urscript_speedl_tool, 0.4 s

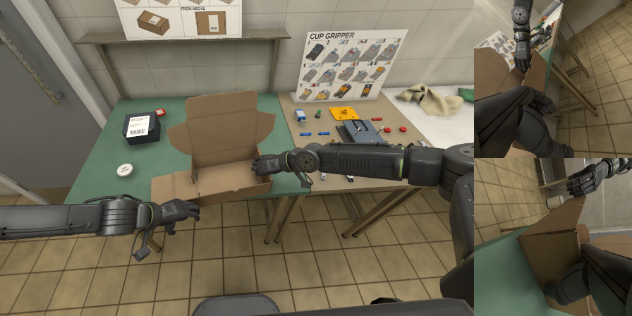R 88 564 409, -12 82 56, -97 0 -22, 5, tips 11 31 103, 18 49 105, 4 50 104, -11 49 102, -23 51 92. L -149 556 210, 4 100 3, -82 5 -57, 61, tips 13 -3 104, 18 -76 105, 3 -76 105, -10 -77 102, -23 -78 91. Base. Camera 1436, 0 77 64, 100 0 0

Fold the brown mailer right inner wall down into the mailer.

speedl(in_tool([-0.025, -0.004, -0.074, -0.01, 0.20, -0.02]), a=5) # right
rq_move(235) # right
set_thumb([-0.004, -0.023, 0.008]) # right
set_index([0.002, 0.010, 0.004]) # right
set_middle([0.000, 0.004, 0.004]) # right
set_ring([-0.001, 0.006, 0.002]) # right
set_little([0.000, 0.000, 0.000]) # right
speedl(in_tool([-0.002, 0.003, 0.002, -0.01, 0.00, 0.00]), a=5) # left
rq_move(60) # left
set_thumb([0.000, 0.000, 0.000]) # left
set_index([0.000, 0.000, 0.000]) # left
set_middle([0.000, 0.000, 0.000]) # left
set_ring([0.000, 0.000, 0.000]) # left
set_little([0.000, 0.000, 0.000]) # left
set_base([0.000, 0.000, 0.000])
